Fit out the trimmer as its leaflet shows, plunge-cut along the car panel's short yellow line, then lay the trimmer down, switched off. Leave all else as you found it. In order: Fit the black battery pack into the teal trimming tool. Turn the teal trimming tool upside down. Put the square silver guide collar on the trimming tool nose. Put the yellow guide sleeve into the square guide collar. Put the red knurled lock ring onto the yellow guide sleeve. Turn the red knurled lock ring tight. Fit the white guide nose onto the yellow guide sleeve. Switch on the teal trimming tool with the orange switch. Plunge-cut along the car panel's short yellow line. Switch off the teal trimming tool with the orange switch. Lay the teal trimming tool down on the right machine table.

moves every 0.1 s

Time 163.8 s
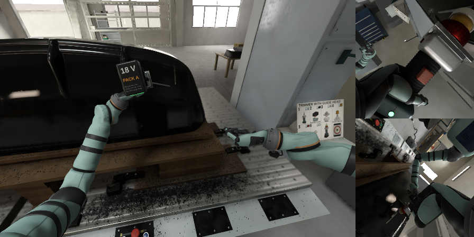C535 R545582348451509587413500451000t518537567i515541605m505536563e628560264 L467540377518408535402480498020t512489607i521452599m504459598e421612298 E511534

L499495498
L502495496
L504492491
L506489484
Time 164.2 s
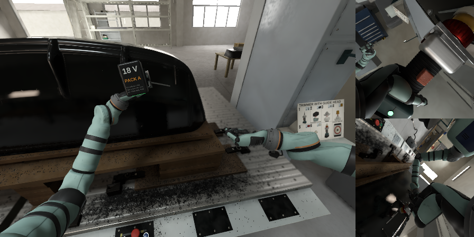C535 R545582347451509587413500451000t518537567i515541605m505536563e629560263 L467540376518408535402480497020t510489607i521453599m504459598e421613297 E511534

L507486475501500501500
L508486469503499502500
L512492471506497506500
L516500478510495510500
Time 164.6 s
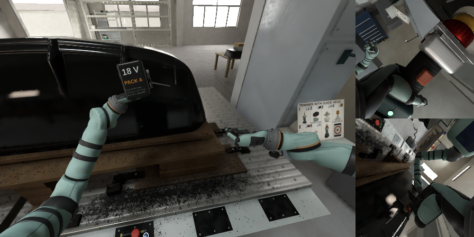C535 R545582347451509587413500451000t518537567i515541605m505536563e629560263 L471537364521408532403476494020t510489607i521453599m504459598e417615293 E511534

L521510489515492514500
L525518497518491517500
L527521500519490518500
L527520499519489519500e512505502
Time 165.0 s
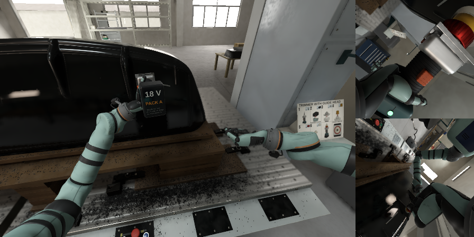C535 R545582348451509587413500451000t518537567i515541605m505536563e629560263 L482546362539409513413459472020t509488606i521453599m504459598e420617292 E511534

L527519496519490519500e510504502
L526519496520490519500e506501502
L525518496520489520500
L525519498519489520500
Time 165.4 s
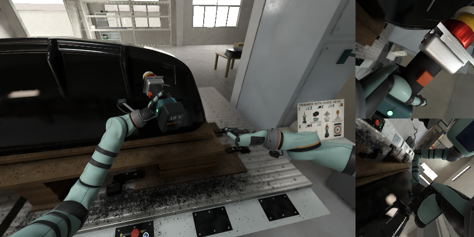C535 R545582347451509587413500451000t518537567i515541605m505536563e629560263 L494557361563422496434449445020t509488606i521453599m504459598e424619291 E511534

L525520501519490520500
L525519504519490519500
L525519507520489519500
L524519509520489520500
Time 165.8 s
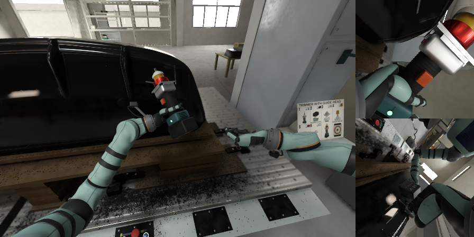C535 R545582347451509587413500451000t518537567i515541605m505536563e629560263 L506569363583445489458453422020t508488606i521453599m504458598e428619293 E511534

L524519509519489520500e514499506
L524519509519489520500
L524519508519489520500
L523518508520489519500
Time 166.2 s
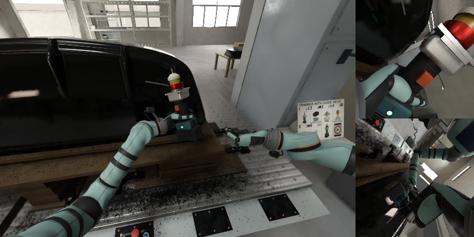C535 R545582347451509587413500451000t518537567i515541605m505536563e629560263 L515579368595471491481467407020t507488606i521453599m504458598e434619294 E511534

L522518508519489518500
L521516507517490518500
L516511505513492514500
L510506502508495509500
